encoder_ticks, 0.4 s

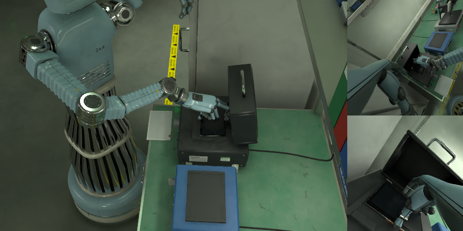R joints 83 16 -83 87 27 -46 69, 525 256 940, 9 9 -99, 70 70 13, 87, tips 17 37 127, 24 140 127, 7 141 127, -10 63 71, -20 61 63. L joints 26 126 35 112 130 -107 63, 269 258 1332, -40 -15 -91, -85 -31 42, 108, tips 16 -23 126, 25 -155 127, 6 -155 127, -11 -156 122, -28 -156 103. Torso joints 413. Camera 1215 -524 2115, -51 43 -75, 66 75 -2
2988,2230,1104,3037,2360,1524,2830,87,17,37,127,24,140,127,7,141,127,-10,63,71,-20,61,63,2344,3485,2441,3319,3523,825,2761,108,16,-23,126,25,-155,127,6,-155,127,-11,-156,122,-28,-156,103,413

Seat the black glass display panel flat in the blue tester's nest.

2988,2206,1106,2984,2361,1555,2820,87,17,37,127,24,140,128,6,141,127,-10,63,71,-20,61,62,2344,3486,2441,3319,3523,826,2760,108,16,-23,126,25,-155,127,6,-155,127,-11,-156,122,-28,-156,103,413
